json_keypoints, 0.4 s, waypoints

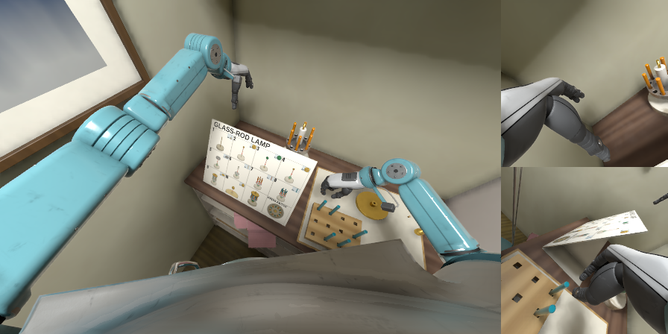R 326 -332 143, 0 0 -100, 53 85 0, 8, tips 15 31 124, 15 64 126, 7 43 74. L 656 -57 355, 10 -11 -99, -80 58 -15, 96, tips 15 12 123, 21 -106 124, 4 -106 125. Base. Camera 99 -10 701, 57 -8 -82, -14 -99 0
{"right": {"points": [325.3, -332.6, 262.6, 318.1, -344.1, 142.6, 333.0, -320.1, 142.7], "thumb": [14.9, 30.5, 124.4], "index": [15.0, 64.1, 125.9], "middle": [6.5, 43.4, 74.2]}, "left": {"points": [643.4, -43.6, 474.1, 609.3, -23.4, 346.8, 702.2, -90.7, 364.1], "thumb": [15.2, 12.0, 123.1], "index": [21.2, -105.7, 124.2], "middle": [4.1, -106.2, 125.3]}, "base": [0.0, 0.0, 0.000]}

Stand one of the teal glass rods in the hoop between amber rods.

{"right": {"points": [314.1, -326.3, 227.5, 307.1, -337.8, 107.5, 321.9, -313.9, 107.6], "thumb": [14.7, 30.1, 124.7], "index": [14.8, 63.9, 125.8], "middle": [6.6, 43.5, 73.6]}, "left": {"points": [643.1, -43.9, 474.1, 609.0, -23.7, 346.9, 701.9, -90.9, 364.2]}, "base": [0.0, 0.1, 0.000]}
